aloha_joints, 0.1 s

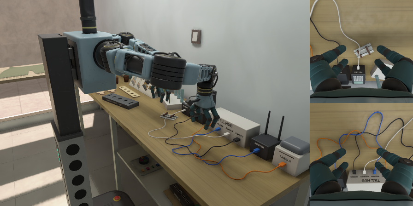R joints 100 85 -114 116 85 -77 -58, 390 -374 150, 0 0 -100, 0 100 0, 65, tips 19 -41 125, 19 40 125, -19 41 125, -19 -41 125. L joints 89 18 -103 101 86 -76 -7, 407 3 139, 1 0 -100, 0 100 0, 65, tips 19 41 125, 19 -41 125, -19 -41 125, -19 41 125. Torso joints 754. Base. Camera -226 -1046 602, 46 81 -37, 87 -50 -2
[1.557, 0.316, -1.805, 1.756, 1.503, -1.333, -0.117, 0.58, 0.019, 0.041, 0.125, 0.019, -0.041, 0.125, -0.019, -0.041, 0.125, -0.019, 0.041, 0.125, 1.753, 1.479, -1.988, 2.033, 1.479, -1.351, -1.010, 0.58, 0.019, -0.041, 0.125, 0.019, 0.040, 0.125, -0.019, 0.041, 0.125, -0.019, -0.041, 0.125, 0.754, 0.000, 0.000, 0.000]

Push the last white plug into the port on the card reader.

[1.586, 0.336, -1.803, 1.829, 1.525, -1.346, -0.072, 0.59, 0.019, 0.041, 0.125, 0.019, -0.041, 0.125, -0.019, -0.041, 0.125, -0.019, 0.041, 0.125, 1.753, 1.479, -1.989, 2.034, 1.479, -1.353, -1.009, 0.58, 0.019, -0.041, 0.125, 0.019, 0.040, 0.125, -0.019, 0.041, 0.124, -0.019, -0.040, 0.125, 0.755, 0.000, 0.000, 0.000]
